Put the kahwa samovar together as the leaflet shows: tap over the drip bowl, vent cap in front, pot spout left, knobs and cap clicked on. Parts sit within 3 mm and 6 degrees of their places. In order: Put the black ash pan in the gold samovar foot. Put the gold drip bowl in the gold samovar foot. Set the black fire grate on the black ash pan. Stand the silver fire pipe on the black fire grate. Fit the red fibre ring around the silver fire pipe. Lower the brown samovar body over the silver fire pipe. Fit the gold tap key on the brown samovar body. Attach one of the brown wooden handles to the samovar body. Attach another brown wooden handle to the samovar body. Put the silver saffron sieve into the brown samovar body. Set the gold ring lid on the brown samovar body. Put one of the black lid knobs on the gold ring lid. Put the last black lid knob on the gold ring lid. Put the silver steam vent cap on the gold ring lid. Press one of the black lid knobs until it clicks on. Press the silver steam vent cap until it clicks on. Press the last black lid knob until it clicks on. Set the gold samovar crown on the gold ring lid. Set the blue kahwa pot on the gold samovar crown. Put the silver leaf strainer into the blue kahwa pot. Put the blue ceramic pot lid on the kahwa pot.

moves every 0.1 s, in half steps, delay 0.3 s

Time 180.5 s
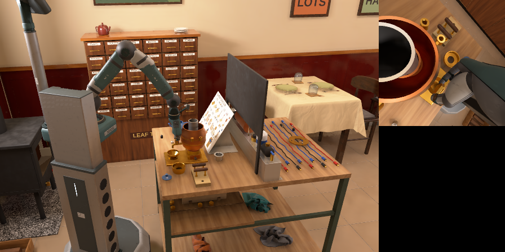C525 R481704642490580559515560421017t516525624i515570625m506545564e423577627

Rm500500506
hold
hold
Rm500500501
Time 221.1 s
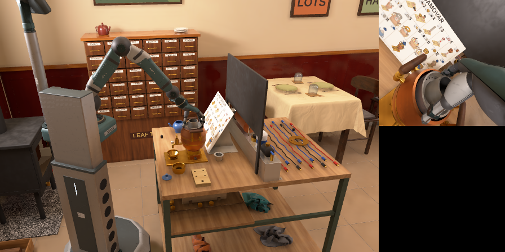C525 R506688649504600492596499529096t515488623i521602626m504602626e417573630

hold
Ri500503498
Rm500501500
hold
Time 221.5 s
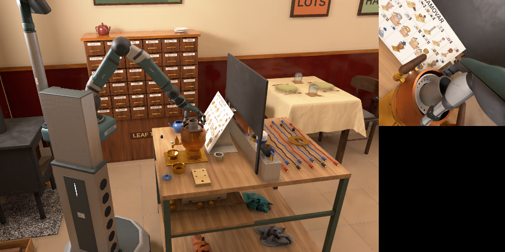C525 R506688649504600492596499529096t515483621i521606624m504609623e417573630

hold
hold
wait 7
Rt501500500
Rt500500499
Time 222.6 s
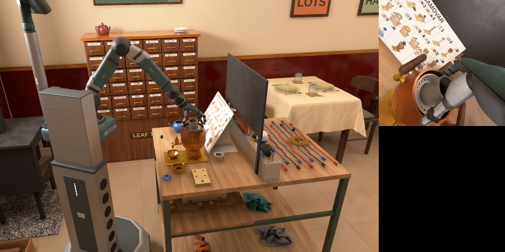C525 R506688649504600492596499529096t515484621i521605624m504610623e417573630

Rt500500499
Rt499500500
Rt500499500
hold
hold
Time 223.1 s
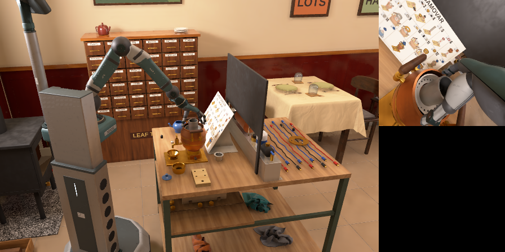C525 R506688649504600492596499529096t515484620i521605624m504610623e417573630

R500482500
R498462498
R498450498
R498448500t500495497i500509494m500505497
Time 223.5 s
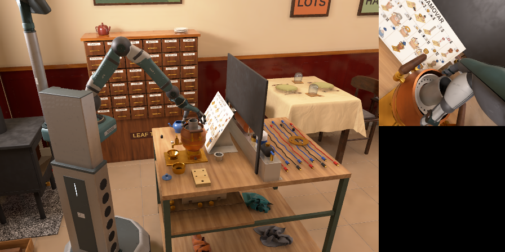C525 R505688649504600492596499529096t515483621i521605624m504610623e417573630

R496452508502500500500t500489494i500519488m500515490
R491462516502498500500t502487492i500517488m500514490
R476488537502494500500t498490494i500511492
R465514558504490502500t499495496
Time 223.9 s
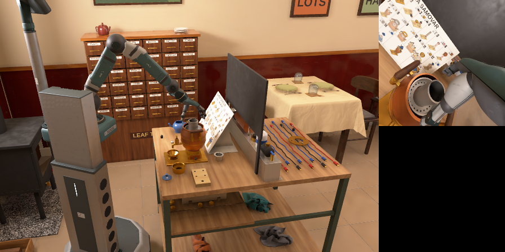C525 R505677649504600492596498529096t516478618i521614619m504616620e410568629

R458526568504490502500t499498498
R458524570504490502500
R463518562504490502500
R469514552504492502500
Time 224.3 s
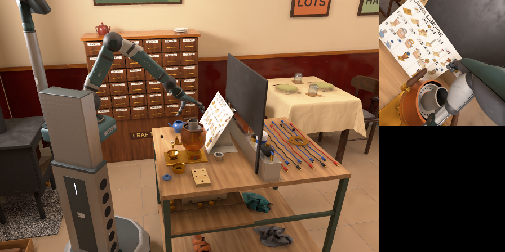C525 R499678659504600494594499534096t515469612i521625612m504625613e407567632

R476510541502494500500
R482506531502494500500
R489504517
R496502508
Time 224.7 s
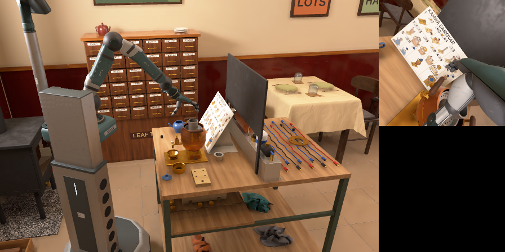C525 R493681669503600496592499539096t515468611i521625612m504625613e406567634

hold
hold
B500500501
B500500508
B500500520
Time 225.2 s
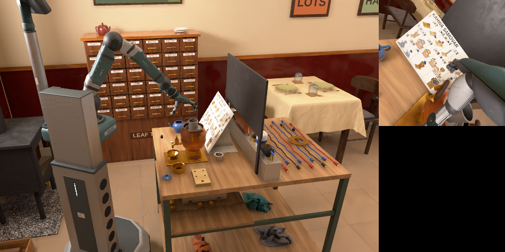C525 R491681672503600497591498541096t515468611i521625612m504625613e406567636

B500500536
R498500502 B500500550
B500500562
B500500570
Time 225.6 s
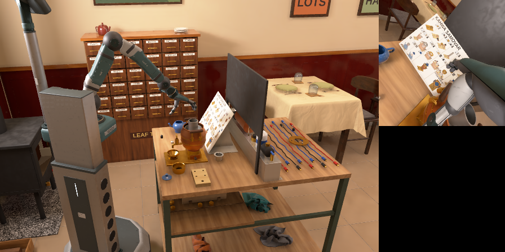C525 R488681679503600497589499545096t515468611i521625612m504625613e404567638

B500500574
B500500576
B500500575
B500500571
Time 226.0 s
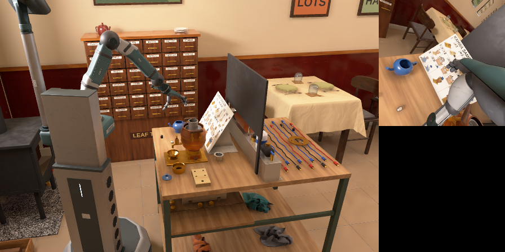C525 R474681698504600498580499560096t515468611i521625612m504625613e400567643

B500500563
B500500552
B500500539
B500500525
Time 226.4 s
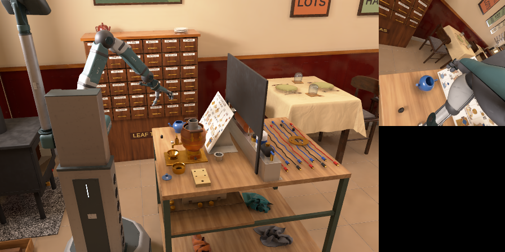C525 R450681721504600499564499576096t515468611i521625612m504625613e389567651

R500500500
R502500500
hold
hold
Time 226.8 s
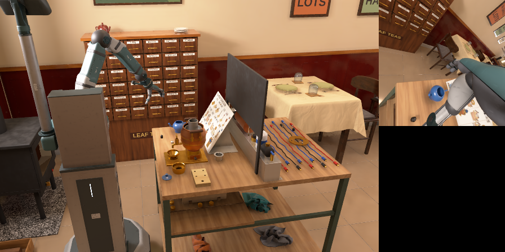C525 R441681728504600499558498581096t515468611i521625612m504625613e386567653

hold
R489500485
R478500469
R466498454500502502500
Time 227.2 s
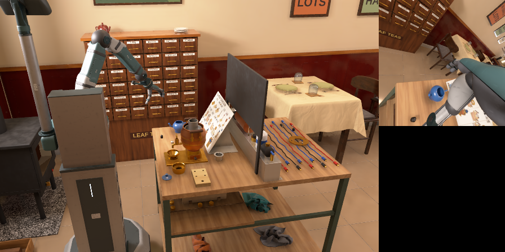C525 R441681727504600499558499581096t515468611i521625612m504625613e386568653

R463498450502504502500
R462500452502504502500
R468500458500504502500
R476500467
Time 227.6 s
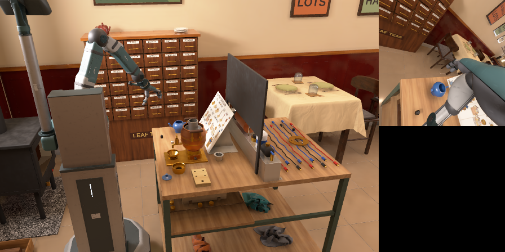C525 R436681721504600499559499581096t515468611i521625612m504625613e383565649

R481500475
hold
R496500496
hold
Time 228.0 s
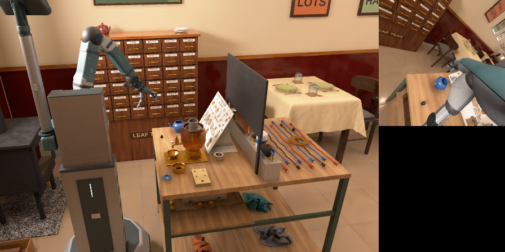C525 R430681713503600500561499579096t515468611i521625612m504625613e378562643

hold
R500500500500500500500 B497500500
B489500500
B478500501
B466500501
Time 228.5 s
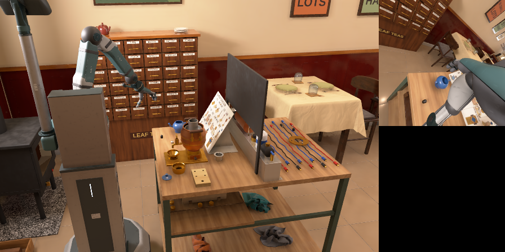C525 R429681711502600500561499580096t515468611i521625612m504625613e377562642

B455500501
B446500500
B439500500
B434500500
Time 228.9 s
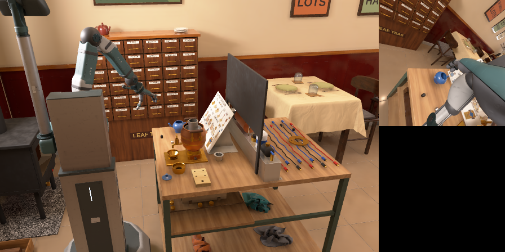C525 R431681699502600499560499580096t515468611i521625612m504625613e380562629

B432500501
B431500501
B433500501
B437500500
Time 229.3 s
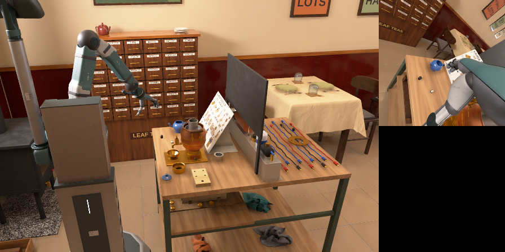C525 R436681673502600500560499580096t515468611i521625612m504625613e385562603

B444500500
B452500500
B462500500
B473500500
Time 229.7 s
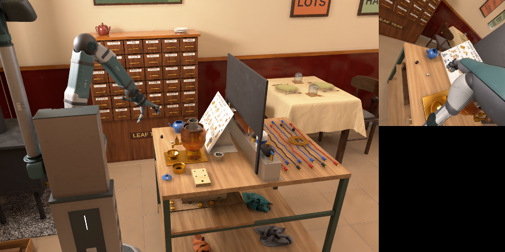C525 R441681647502600500560499580096t515468611i521625612m504625613e390562577

B485500500
B495500502
B497500506
B493500513
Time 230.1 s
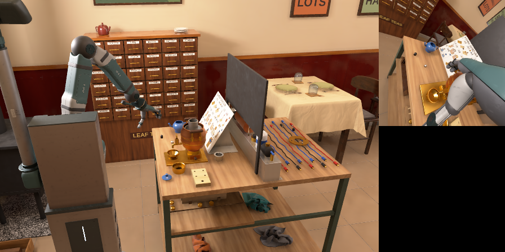C525 R443681635502600500560499580096t515468611i521625612m504625613e392562567

B487500521
R500498496 B482500528
B478499535
B474499542
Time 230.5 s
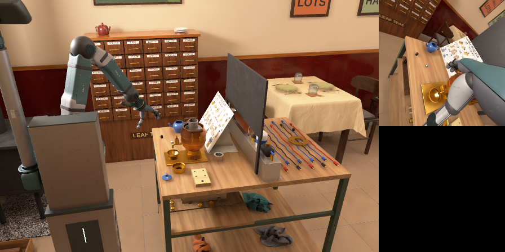C525 R440681635502600500558499582096t515468611i521625612m504625613e391562563

R500500500 B470499548
B466498552
B462498559
R498500500 B459498564
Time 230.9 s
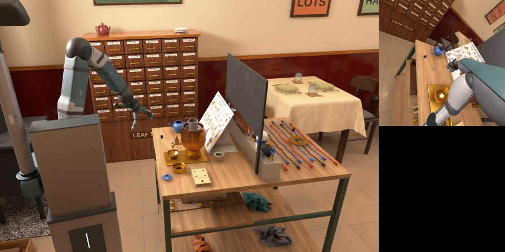C525 R432681632502600500549499587096t515468611i521625612m504625613e390562557

B456497568
B453497574
B450496577
B448496580
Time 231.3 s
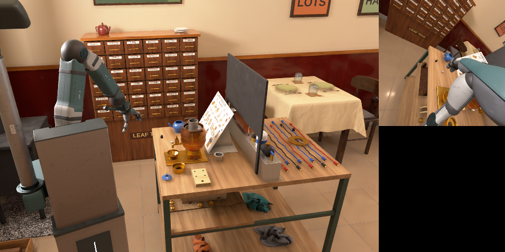C525 R418681624502600500534499594096t515468611i521625612m504625613e390562544

B447496582
B446496583
B445495586
B443495588
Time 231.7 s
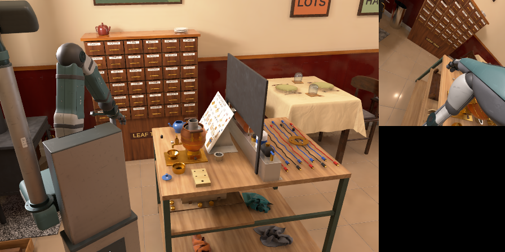C525 R402681611502600501512499599096t515468611i521625612m504625613e393562527

B443495588
R500498500 B443495586
B444495587
B445495586
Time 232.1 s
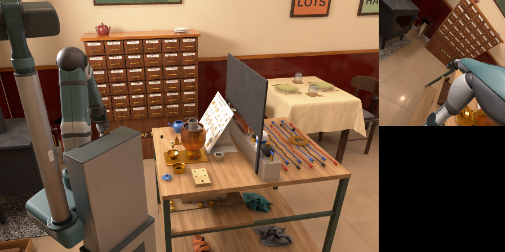C525 R389681592502600501486499599096t515468611i521625612m504625613e401562509

R500500500 B446495584
B447495581
B449496577
B451496574
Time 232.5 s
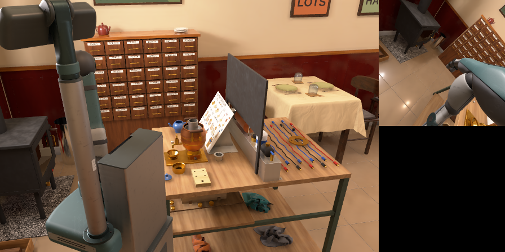C525 R380681570501600502462499592096t515468611i521625612m504625613e413562493

B454496570
B457496567
B460497561
R500500502 B464497554
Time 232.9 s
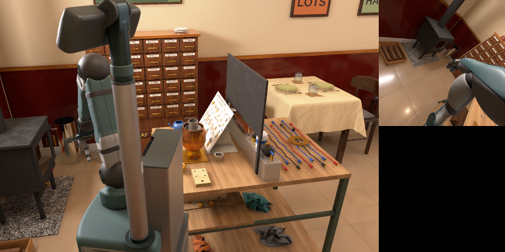C525 R378681550501600502442499581096t515468611i521625612m504625613e427562481

B467498549
B471498543
B475498536
B479498530
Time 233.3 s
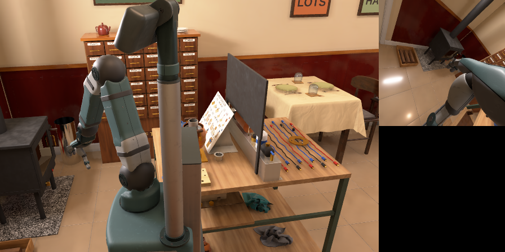C525 R379681533501600502428499569096t515468611i521625612m504625613e441562475

B484499523
B488499516
R500502502 B493499511
hold
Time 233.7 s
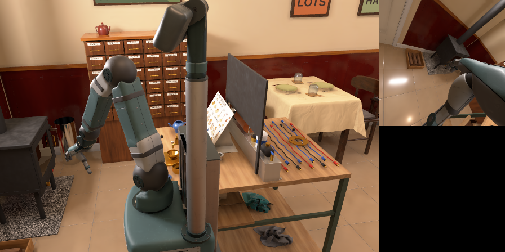C525 R381681524500600502421499561096t515468611i521625612m504625613e450562472

hold
R498500500
hold
hold
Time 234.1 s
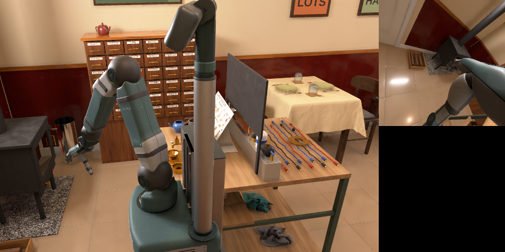C525 R383681522500600502420499560096t515468611i521625612m504625613e453562471

hold
hold
hold
hold
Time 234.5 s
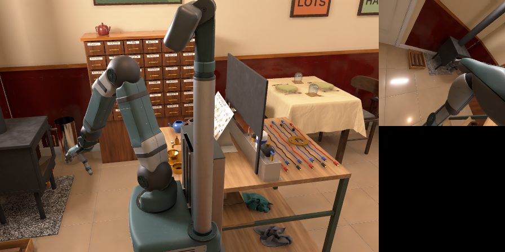C525 R382681522500600502420499559096t515468611i521625612m504625613e452562471

B499500500
B495500500
B489500500
B483500498
B477500495
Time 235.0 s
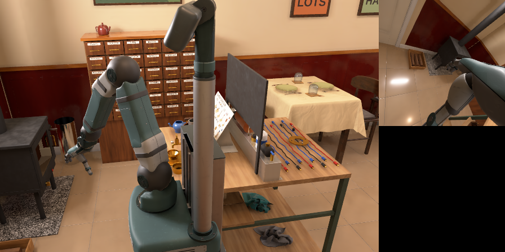C525 R382681522500600502419499559096t515468611i521625612m504625613e452562471

B472500494
B466501494
B461501493
B455501494
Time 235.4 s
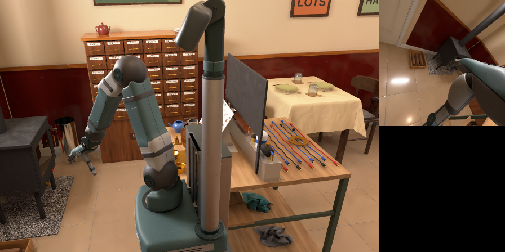C525 R389681522500600502419499558096t515468611i521625612m504625613e461562473

B451501496
B447501497
B442502498
B438502498
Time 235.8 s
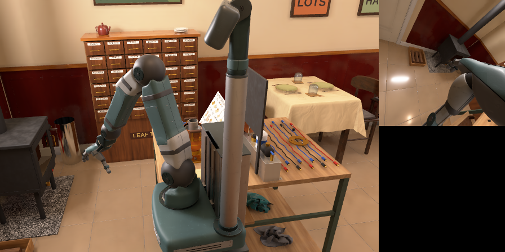C525 R403681525500600502419499558096t515468611i521625612m504625613e474562476

B435502500
B432501503
B429501504
B427501504
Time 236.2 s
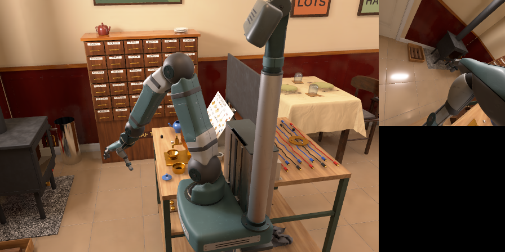C525 R426681531500600502419499559096t515468611i521625612m504625613e497562481

B425501504
B423501505
B423501505
B421500505
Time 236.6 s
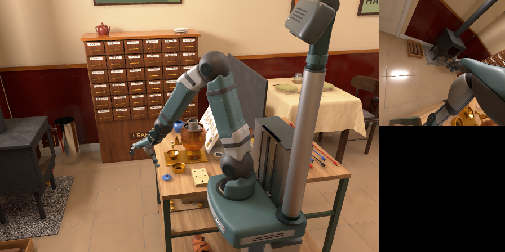C525 R454681536500600502419499558096t515468611i521625612m504625613e525562487

B422500506
B422500504
B423500503
B425500503
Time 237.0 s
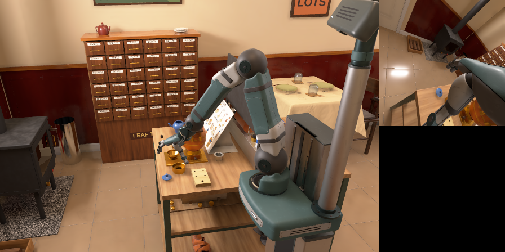C525 R489681543500600502418499557096t515468611i521625612m504625613e564562495

B426500503
B429500503
B431500503
B434500503
